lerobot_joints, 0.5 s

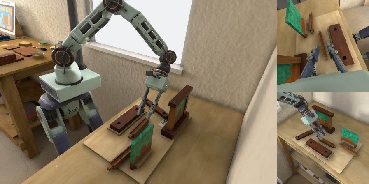R joints -49 41 -21 96 -26 64 127, 499 108 78, 10 -64 -76, -99 -15 0, 34. Torso joints 363. Camera 890 -409 565, -56 66 -51, 74 67 5
{"j1.pos": -48.5, "j2.pos": 41.2, "j3.pos": -21.5, "j4.pos": 95.6, "j5.pos": -25.8, "j6.pos": 63.8, "j7.pos": 127.1, "grip.pos": 25, "t1.pos": 363.2}

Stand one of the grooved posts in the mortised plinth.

{"j1.pos": -48.4, "j2.pos": 44.3, "j3.pos": -21.3, "j4.pos": 96.2, "j5.pos": -25.8, "j6.pos": 60.3, "j7.pos": 128.6, "grip.pos": 25, "t1.pos": 363.2}
